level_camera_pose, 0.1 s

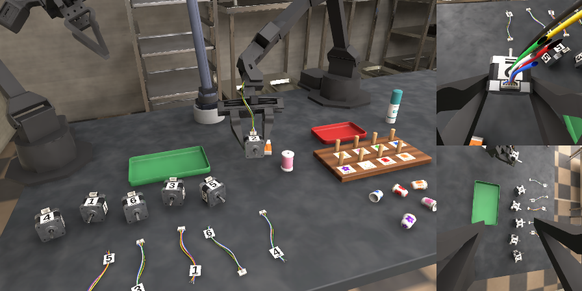R -225 122 581, 47 87 -14, 33 -31 -89, 62. L 59 343 589, 2 72 -69, -100 -1 -4, 42. Camera 419, -3 50 87, 100 6 0
R444530395547587486533469411062 L515586397502572431400499496042

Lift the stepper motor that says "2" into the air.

R448531395548587490535471411058 L515583396492569428400497509037
